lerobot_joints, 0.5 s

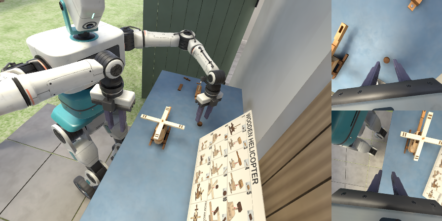R joints 121 38 -98 120 -63 88 -32, 339 -119 209, -1 1 -100, 92 38 0, 34. L joints 94 46 -100 82 94 -83 10, 532 292 55, 0 0 -100, 43 90 0, 49. Torso joints 335. Base. Camera 691 -408 733, -35 63 -69, 82 57 11
{"right_j1.pos": 120.8, "right_j2.pos": 37.6, "right_j3.pos": -97.6, "right_j4.pos": 120.0, "right_j5.pos": -62.8, "right_j6.pos": 87.7, "right_j7.pos": -32.1, "right_grip.pos": 27, "left_j1.pos": 93.6, "left_j2.pos": 45.9, "left_j3.pos": -100.2, "left_j4.pos": 82.1, "left_j5.pos": 93.6, "left_j6.pos": -82.9, "left_j7.pos": 10.4, "left_grip.pos": 38, "t1.pos": 334.7, "forward.pos": 0.0, "left.pos": 0.0, "turn_left.pos": 0.0}

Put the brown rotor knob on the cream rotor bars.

{"right_j1.pos": 120.7, "right_j2.pos": 37.5, "right_j3.pos": -97.6, "right_j4.pos": 119.9, "right_j5.pos": -62.8, "right_j6.pos": 87.7, "right_j7.pos": -32.2, "right_grip.pos": 27, "left_j1.pos": 92.2, "left_j2.pos": 45.6, "left_j3.pos": -100.4, "left_j4.pos": 81.7, "left_j5.pos": 92.9, "left_j6.pos": -81.7, "left_j7.pos": 8.7, "left_grip.pos": 38, "t1.pos": 334.7, "forward.pos": 0.0, "left.pos": 0.0, "turn_left.pos": 0.0}
